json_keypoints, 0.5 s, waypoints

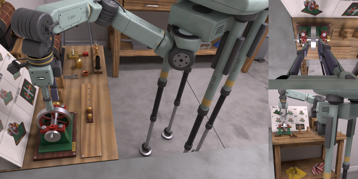R 776 -80 174, 0 0 -100, -54 -84 0, 30. Base. Camera 955 425 666, -56 -51 -65, -73 68 9
{"arm": {"points": [776.3, -79.3, 294.3, 789.3, -58.7, 174.2, 762.2, -100.6, 174.5]}, "base": [0.0, 0.0, 0.000]}

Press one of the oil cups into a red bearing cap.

{"arm": {"points": [775.4, -79.3, 303.5, 788.2, -58.7, 183.4, 761.1, -100.6, 183.7]}, "base": [0.0, -0.1, 0.000]}
